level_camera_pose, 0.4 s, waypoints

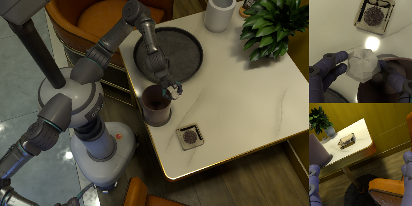R -219 995 120, 94 7 35, 30 38 -88, 83, tips 0 -50 96, 8 49 97, -8 49 97. L 71 907 488, 41 87 -28, -81 21 -54, 29, tips 0 22 96, 8 -18 97, -8 -19 97. Camera 1855, -1 89 45, 100 1 0
R445749280594507535530538412083t500500500i500500500m500500500 L518727372541587472419521446029t500500500i500500500m500500500

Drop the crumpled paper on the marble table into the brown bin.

R446749280 L501734375537590477416521450015t500498500i500501500m500501500
